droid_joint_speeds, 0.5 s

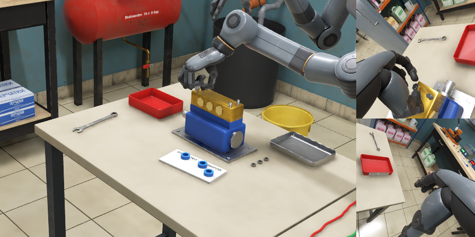R joints 10 10 -17 135 -1 -106 22, 480 -175 263, 0 0 -100, 100 0 0, 96, tips 17 -13 122, 29 106 123, 6 107 125, -18 107 121. L joints 26 45 -42 110 17 -79 66, 589 189 144, -1 0 -100, -98 -22 1, 8, tips 17 -29 108, 25 -64 109, 6 -44 74, -13 -40 65. Torso joints 738. Base. Camera 634 1745 787, 0 -90 -43, -100 -3 5

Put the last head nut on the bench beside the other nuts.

[0.00, 0.00, 0.01, 0.00, 0.00, 0.00, 0.00, 0.00, 0.000, 0.000, 0.000, 0.000, 0.000, 0.000, 0.000, 0.000, 0.000, 0.000, 0.000, 0.000, 0.12, 0.41, -0.03, -0.04, 1.04, 0.84, -1.48, 0.92, 0.000, 0.000, 0.000, 0.000, 0.000, 0.000, 0.000, 0.000, 0.002, 0.000, 0.000, 0.000, -0.001, 0.000, 0.000, 0.000]
